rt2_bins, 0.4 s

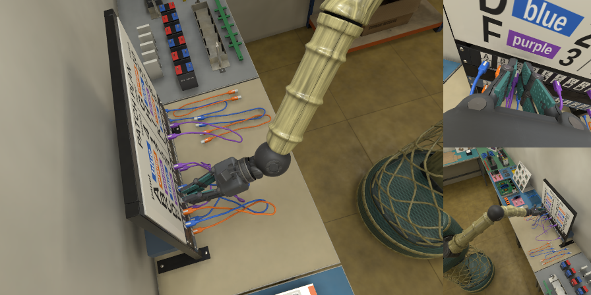R 1023 -249 1038, 92 -18 -34, -19 -98 0, 12. Base. Camera 981 39 1757, -11 -46 -88, -89 43 -12

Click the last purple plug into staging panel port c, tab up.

0 133 127 128 131 127 128 255 128 128 128
